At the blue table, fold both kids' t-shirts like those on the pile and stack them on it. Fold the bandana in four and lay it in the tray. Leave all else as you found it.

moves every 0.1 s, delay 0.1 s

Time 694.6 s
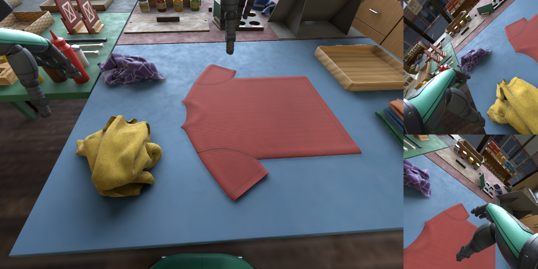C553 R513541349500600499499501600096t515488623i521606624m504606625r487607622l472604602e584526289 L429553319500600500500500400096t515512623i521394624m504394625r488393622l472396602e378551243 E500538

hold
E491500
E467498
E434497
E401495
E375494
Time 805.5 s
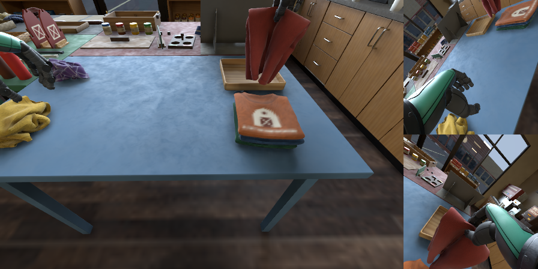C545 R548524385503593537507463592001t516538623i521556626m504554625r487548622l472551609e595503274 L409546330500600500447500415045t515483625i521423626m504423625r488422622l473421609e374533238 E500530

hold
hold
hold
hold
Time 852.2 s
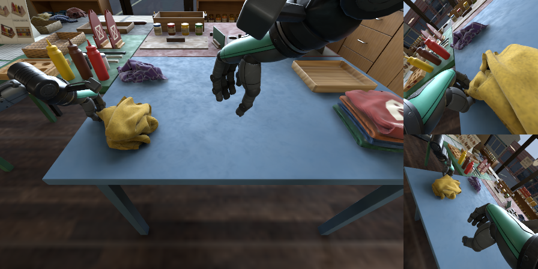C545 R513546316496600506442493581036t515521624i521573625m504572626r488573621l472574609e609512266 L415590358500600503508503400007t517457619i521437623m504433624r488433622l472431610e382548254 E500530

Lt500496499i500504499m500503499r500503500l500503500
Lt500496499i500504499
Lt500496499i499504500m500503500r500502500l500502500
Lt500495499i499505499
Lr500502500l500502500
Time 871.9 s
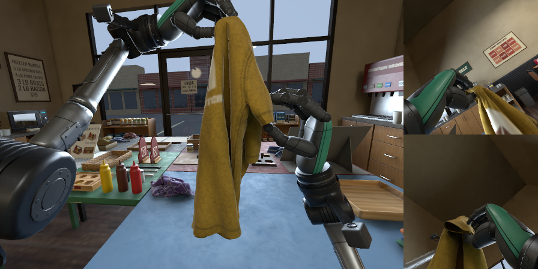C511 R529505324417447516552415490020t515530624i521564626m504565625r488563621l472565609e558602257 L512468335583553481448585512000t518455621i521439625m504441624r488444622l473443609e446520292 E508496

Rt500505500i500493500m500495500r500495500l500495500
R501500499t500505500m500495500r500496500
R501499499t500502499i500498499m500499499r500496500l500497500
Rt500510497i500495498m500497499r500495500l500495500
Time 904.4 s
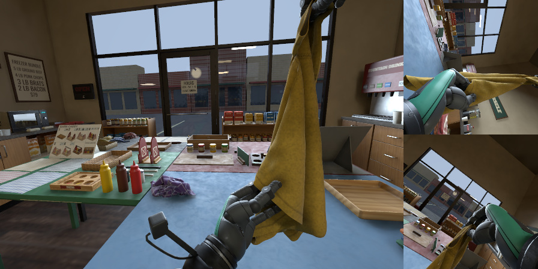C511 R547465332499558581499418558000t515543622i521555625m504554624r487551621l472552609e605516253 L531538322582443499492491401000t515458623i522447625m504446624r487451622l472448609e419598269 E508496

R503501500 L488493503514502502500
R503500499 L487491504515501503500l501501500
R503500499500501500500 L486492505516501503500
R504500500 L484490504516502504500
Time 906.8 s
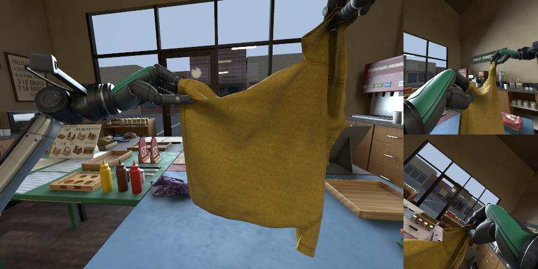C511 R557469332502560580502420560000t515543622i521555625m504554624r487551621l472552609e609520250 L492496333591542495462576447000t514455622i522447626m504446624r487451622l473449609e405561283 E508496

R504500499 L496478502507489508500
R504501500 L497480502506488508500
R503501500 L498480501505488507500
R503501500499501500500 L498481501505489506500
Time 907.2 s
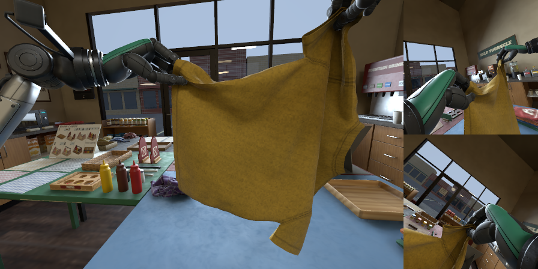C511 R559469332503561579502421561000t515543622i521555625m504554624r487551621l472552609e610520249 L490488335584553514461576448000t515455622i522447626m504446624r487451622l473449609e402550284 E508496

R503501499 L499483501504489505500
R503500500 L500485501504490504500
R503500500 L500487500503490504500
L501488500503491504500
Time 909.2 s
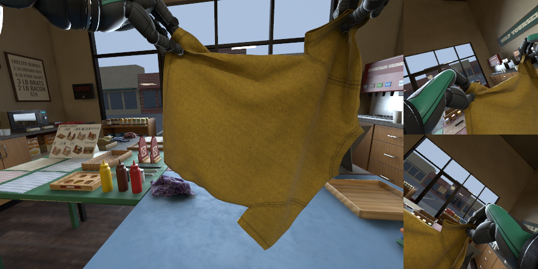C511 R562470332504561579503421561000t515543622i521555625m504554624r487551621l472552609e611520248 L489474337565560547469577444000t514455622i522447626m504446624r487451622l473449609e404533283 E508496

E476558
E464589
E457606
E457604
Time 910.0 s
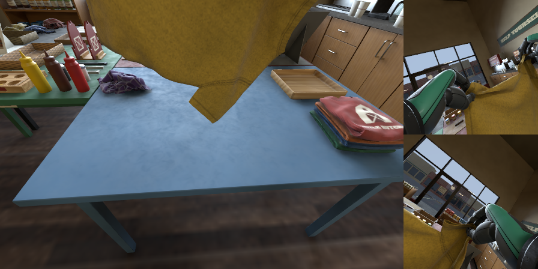C544 R537457346486561578489421561000t515543622i521555625m504554624r487551621l472552609e603507274 L464461335553560560483577438000t514455622i522447626m504446624r487451622l473449609e393520263 E495528

hold
hold
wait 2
R506502497 L507502496
R513504495 L513505492499500501500
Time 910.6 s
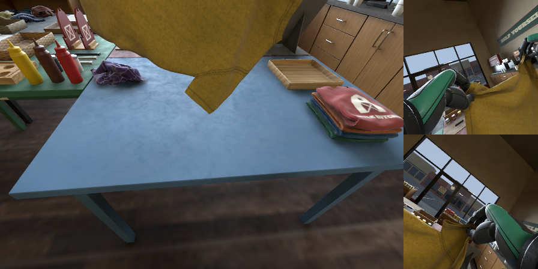C545 R535456347486561578489421560000t515543622i521555625m504554624r487551621l472552609e603507276 L463460335552560561483577438000t514455622i522447626m504446624r487451622l473449609e393520262 E494530

R519506494499499500500 L519507490e500497499
R521508494 L521507488500499501500
R523510493499499500500 L523509487500499501500
R525512493 L525512488499499501500
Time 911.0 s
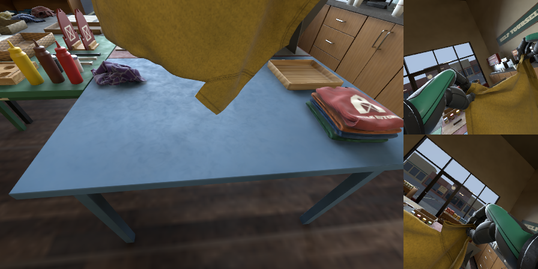C545 R542459345485562577488422561000t515543622i521556625m504554624r487551621l472552609e608510272 L470463331551561561483576438000t514455622i522447626m504446624r487451622l473449609e393519262 E494530

R527512494498500499500 L527512488499499501500
R527513494498499499500 L528512487499499501500
R527513493 L528513487499499502500
R527514493499499500500 L528513487499499502500
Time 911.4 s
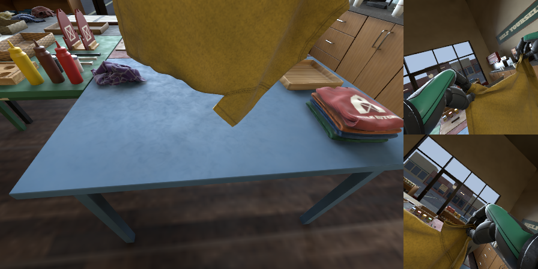C545 R555465342484564576487423562000t515543622i521556625m504554624r487551621l472552609e618518263 L483469326549563561483575436000t514455622i522447626m504446624r487451622l473449609e396518265 E494530

R527514494498499500500 L527513488499499501500
R526514495 L525514489499499501500
R523514495498500500500 L523514490499499501500
R520515495 L521514491499500501500e507495504
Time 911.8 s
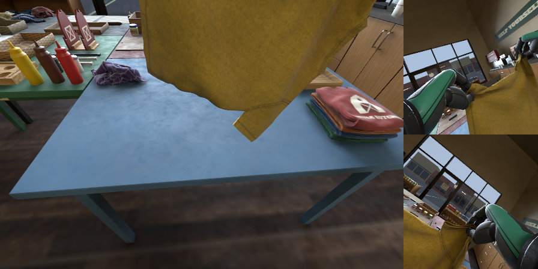C545 R566472340484565574487424563000t515543622i521556625m504554624r487551621l472552609e623523253 L494476321547565561482574435000t514455622i522447626m504446624r487451622l473449609e401517269 E494530

R518514496498499499500 L518513492499500501500e507496504
R515513497 L515513493499499501500
R510512498 L510513495498499501500
R506512499499500500500 L506512498
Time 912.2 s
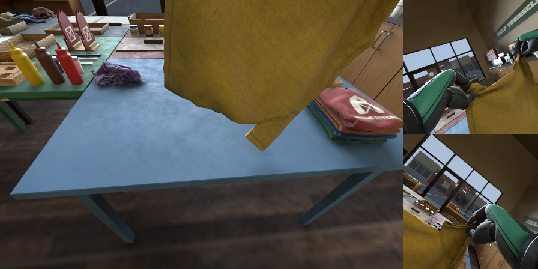C545 R573477339484566573485425565000t515543622i521556625m504554624r487551621l472552609e626525246 L501481319545566560482573434000t514455622i522447626m504446624r487451622l473449609e403516271 E494530

R502510502498500500500 L502510501
R499510505 L499510505499500501500
R497509509 L497509510
R496508513 L496509514499500500500
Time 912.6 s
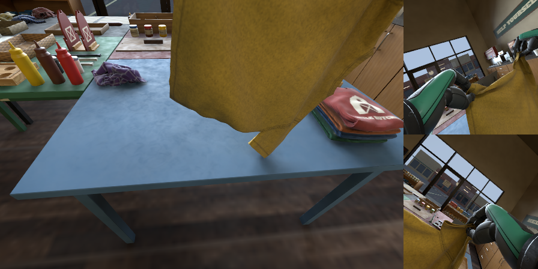C545 R574482339484568572485426566000t515543622i521556625m504554624r487551621l472552609e627527243 L502486319545567559481572433000t514455622i522447626m504446624r487451622l473449609e403518271 E494530

R495508518499500500500 L495509517
R494509520 L495508519499500500500
R494509521499500499500 L494508521
R494509521 L494509522
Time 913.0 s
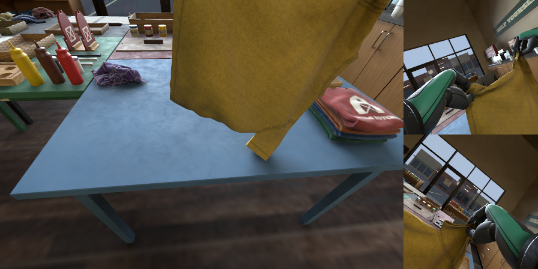C545 R572486346484568571485427567000t515543622i521556625m504554624r487551621l472552609e626527247 L500490326544568558481570432000t514455622i522447626m504446624r487451622l473449609e402522272 E494530

R495509522 L494510522499500500500e497506499
R495510521499500500500 L494512520
R495512520 L494512519499500501500
R494514519499500500500 L495514519
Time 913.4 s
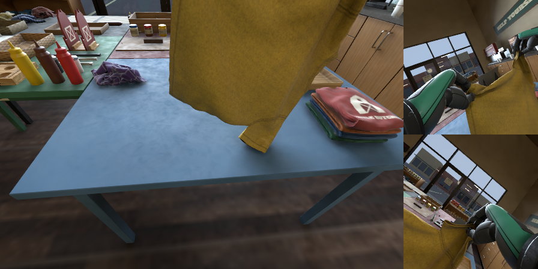C545 R570490355484570570484428568000t515543622i521556625m504554624r487551621l472552609e624527253 L498494335544569557481570431000t514455622i522447626m504446624r487451622l473449609e401525271 E494530

R495515519499500500500e496499510 L495516520499500500500
R494517520498500500500e496499509 L494517520498500500500
R495517521 L494518521498500500500
R494518521499500499500 L494518521498500500500
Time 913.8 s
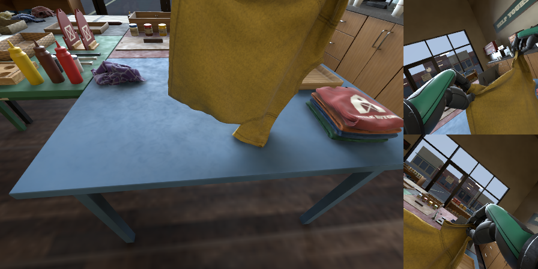C545 R567497364484571568484430570000t515543622i521555625m504554624r487551621l472552609e622527257 L495501343544571555480568429000t514455622i522447626m504446624r487451622l473449609e401528271 E494530

R495520521498501499500 L495520520498500501500
R494520520 L495520520
R495519520498500500500 L495520520498499501500e500506500
R495519520 L495519519
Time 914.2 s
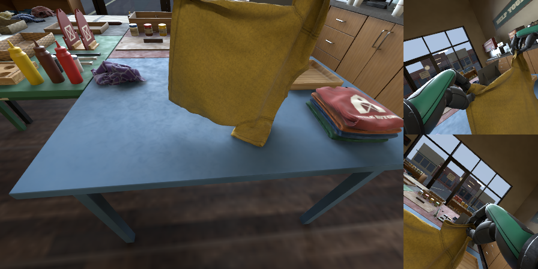C545 R565505373485573566484432571000t515543622i521555625m504554624r487551621l472552609e619528262 L493509352543573553479566428000t514455622i522447626m504446624r487451622l473449609e402533272 E494530

R495519519498500499500 L495518519498500500500
R495521519 L494520520498500500500
R494520521498500500500 L494522521498500501500
R494522521498500500500 L494523521498500501500
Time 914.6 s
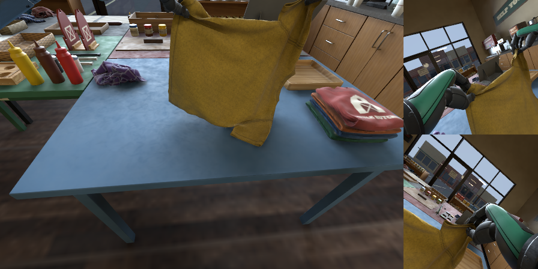C545 R562514381486575564483434573000t515543622i521555625m504554624r487551621l472552609e616530268 L491518361543574551479563425000t514455622i522447626m504446624r487451622l473449609e402535273 E494530

R494522521498500499500 L495522520498500500500
R495521520498500499500 L495521519498500500500
R495519518 L495519517
R496517515499501500500 L495517515499500501500
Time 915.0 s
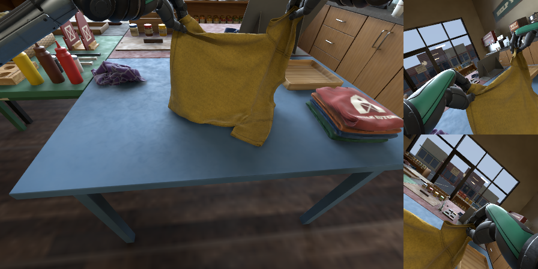C545 R560524390486578561483437576000t515543622i521555625m504554624r487551621l472552609e612532273 L488528370542577549479561423000t514455622i522447626m504446624r487451622l473449609e405539274 E494530

R497513511499501500500 L497513512499500501500
R497509508499500500500 L498510508499499500500e502499502
R499504504e498498502 L499505504
L499500501500500500500
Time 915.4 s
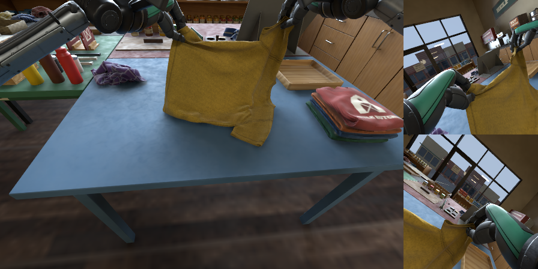C545 R558530396486579560483439577000t515543622i521555625m504554624r487551621l472552609e608533277 L487534375541578547479559422000t514455622i522447626m504446624r487451622l473449609e406539275 E494530

hold
hold
R500500500
hold
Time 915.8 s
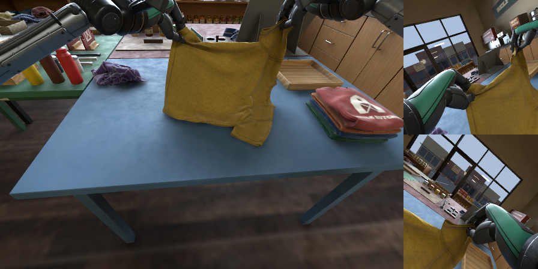C545 R558530396486579560483438577000t515543622i521555625m504554624r487551621l472552609e608533277 L487534376542578547478559422000t514455622i522447626m504446624r487451622l473449609e406539275 E494530

hold
hold
hold
hold
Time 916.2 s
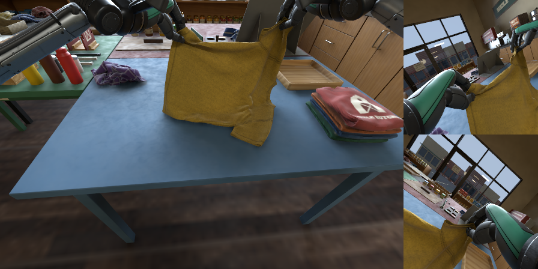C545 R558531396486579560483438577000t515543622i521555625m504554624r487551621l472552609e608533277 L487534376542578547478559422000t514455622i522447626m504446624r487451622l473449609e406539275 E494530

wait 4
L500500499
R499499498 L499500498 B501500499
R498499497 L498500496 B503500499
R497500496 L497499495500499500500 B504499498
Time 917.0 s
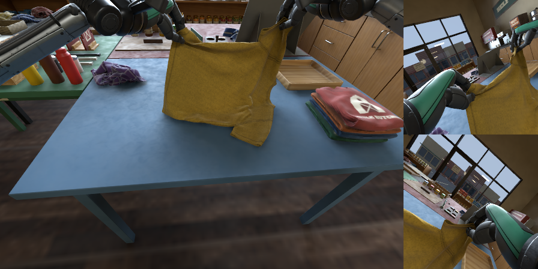C545 R558530396486579560483438577000t515543622i521555625m504554624r487551621l472552609e608533277 L486534375542578547478559422000t514455622i522447626m504446624r487451622l473449609e406540274 E494530

R495501496500499500500 L496500494 B505499497
R495500495 L495500493 B507499496
R494499493500499500500 L494499491 B508499496
R493500493 L493500490499499500500 B509498496
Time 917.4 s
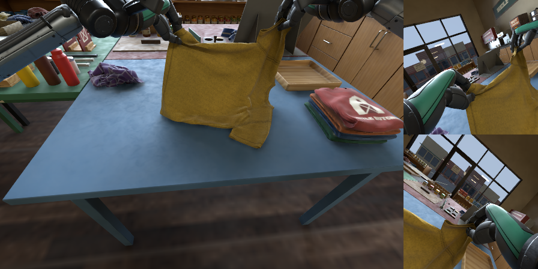C545 R556530394486579560482438577000t515543622i521555625m504554624r487551621l472552609e609533276 L484534372541578548479559422000t514455622i522447626m504446624r487451622l473449609e403540272 E494530

R493500491500499500500 L493500488 B510498495
R492499490500498500500 L493499487500499500500 B512498494
R491500490 L492500487 B512498493
R489499489500498500500 L491499486500498500500 B513498493
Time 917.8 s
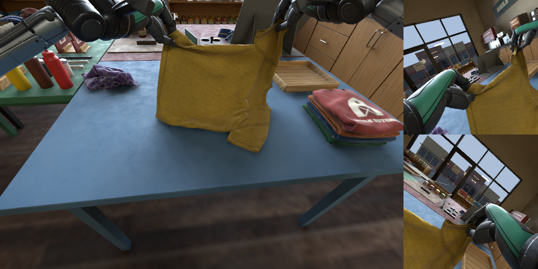C545 R553530390485579560481438576000t515543622i521555625m504554624r487551621l472552609e610534275 L481534367540578548480559422000t514455622i522447626m504446624r487451622l473449609e399541269 E494530

R489500488 L491500484 B514498493
R489499487500499500500 L491499483500498500500 B515498492
R489500488499498500500 L490500484 B515497492
R489499487 L490499483500499501500 B516497491
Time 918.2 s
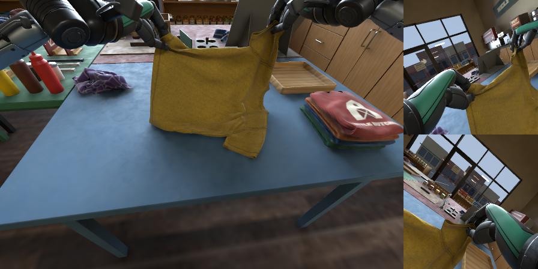C545 R548531384484579560479438576000t515543622i521555625m504554624r487551621l472552609e611534273 L478534361539577549483559421000t514455622i522447626m504446624r487451622l473449609e394542264 E494530

R488499486500498500500 L490500481500498501500 B517497491
R488500485500498500500 L490500481499498500500 B517498491
R488500485500498500500 L489500481 B517498492
R488500485500498500500 L489499480500499500500 B517497491
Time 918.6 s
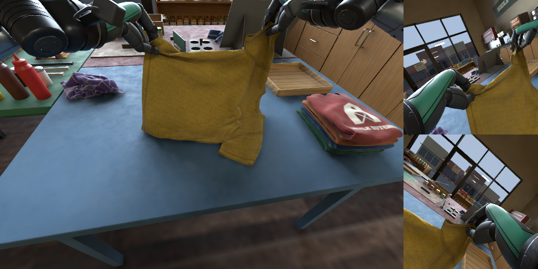C545 R542531378482579559477438575000t515543622i521555625m504554624r487551621l472552609e613534272 L472534352538578550485559421000t514455622i522447626m504446624r487451622l473449609e388542257 E494530

R488499485500498500500 L490499480500498500500 B517497491
R489500485500498500500 L492500481e489495484 B517497491
R489500485 L491499481500498500500 B517497491
R489499486499498500500 L490499481 B516497491
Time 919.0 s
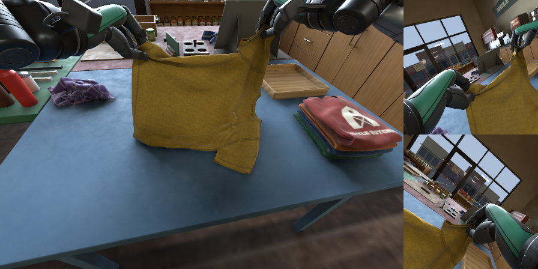C545 R538531372480579559475438575000t515543622i521555625m504554624r487551621l472552609e613535270 L469534345537578551487559420000t514455622i522447626m504446624r487451622l473449609e384541251 E494530

R490499486 L491500482499499501500 B516498492
R490499486500498500500 L492499482499499501500 B515498492
R490500487e502498498 L492500483500498500500 B514497492
R491500488500499500500e502497498 L492500484 B514497493
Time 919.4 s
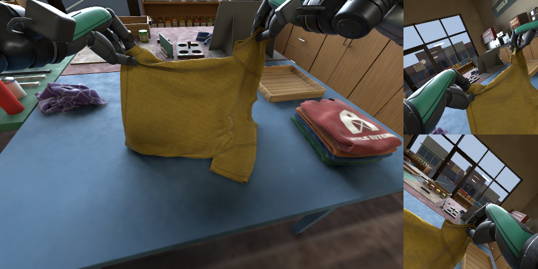C545 R534531366479579558473439574000t515543622i521555625m504554624r487551621l472552609e614534269 L465534337535578552488559420000t514455622i522447626m504446624r487451622l473449609e380540244 E494530

R492499487500498500500 L493499485500499500500 B514498493
R492499489 L493499486499499500500 B512498493
R492500490500499500500 L494500487 B511498494
R493499490500499500500 L496499487500499501500 B510499495
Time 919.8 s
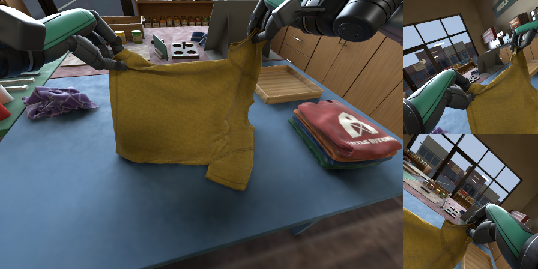C545 R530530361478579557472439574000t515543622i521555625m504554624r487551621l472552609e615533268 L462534330535578552490559420000t514455622i522447626m504446624r487451622l473449609e377538237 E494530

R495499492 L496500489 B509499496
R495500493500499500500 L496500491500499500500 B507499496
R496499493 L496499493 B506499497
R498499495 L498499494 B505499497
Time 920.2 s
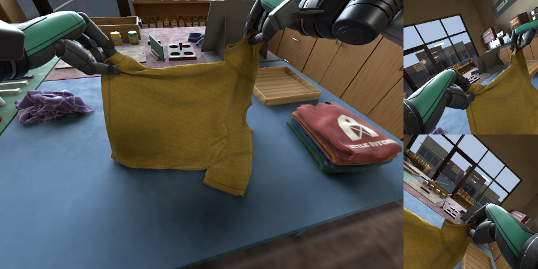C545 R528530358477579557471438573000t515543622i521555625m504554624r487551621l472552609e615533269 L460534326533578553491559420000t514455622i522447626m504446624r487451622l473449609e376537233 E494530

R498499496 L498500495 B504499498
R498500498 L499500497 B503499499
hold
hold
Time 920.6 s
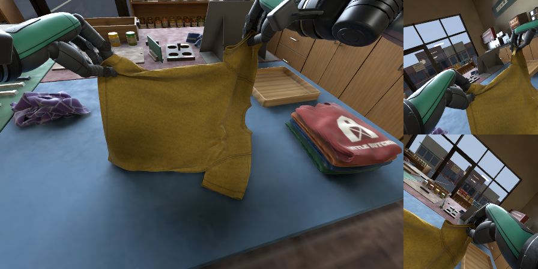C545 R527530357477579557471438573000t515543622i521555625m504554624r487551621l472552609e615533269 L459534325533578553491559420000t514455622i522447626m504446624r487451622l473449609e375537231 E494530

hold
hold
hold
hold
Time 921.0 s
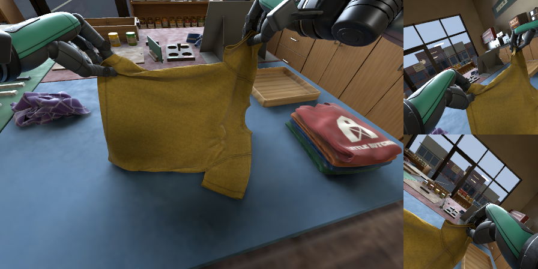C545 R527530357477579557471438573000t515543622i521555625m504554624r487551621l472552609e615533269 L459534325533578553491559420000t514455622i522447626m504446624r487451622l473449609e375537231 E494530

hold
hold
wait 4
R499503506499500500500 L498504506499500501500
R497508513498501499500 L496508514498500501500
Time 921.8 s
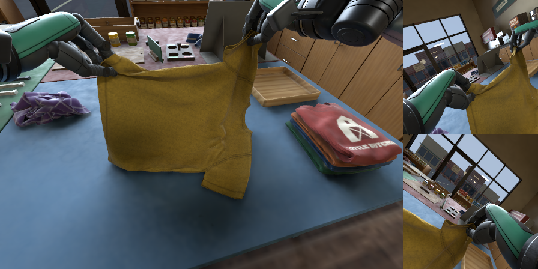C545 R527530357477579557471438573000t515543622i521555625m504554624r487551621l472552609e615533269 L459534325533578553491559420000t514455622i522447626m504446624r487451622l473449609e375537231 E494530

R495513520498501499500 L495513522497500501500
R494516525497501499500 L494516527497500502500
R493518529496501499500 L493519530497500503500
R492520530496502499500 L492521532496500503500
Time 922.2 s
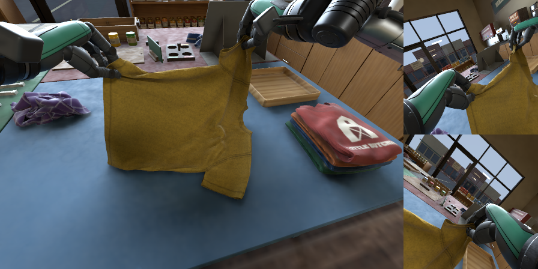C545 R525536366479582554471442576000t515543622i521555625m504554624r487551621l472552609e609536276 L457540335531581550489555417000t514455622i522447626m504446624r487451622l473449609e377540238 E494530

R493522531497502499500 L492523533496500504500
R493522531497502498500e481503517 L492523533496500504500
R493522530496502498500 L493523532496500504500
R493522528496502499500 L493522530496500503500
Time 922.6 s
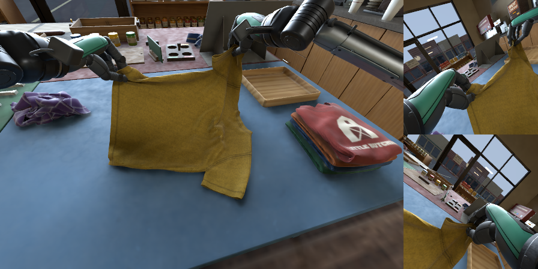C545 R522545377482585550471447580000t515543622i521555625m504554624r487551621l472552609e603537282 L454549347527585544486549414000t514455622i522447626m504446624r487451622l473449609e380543244 E494530

R494523526496501499500 L493522527496501503500e510502517
R495523525497501499500 L494523525496501504500
R495524524497502499500 L494524525496501505500
R495525523496502499500 L495525525495501505500
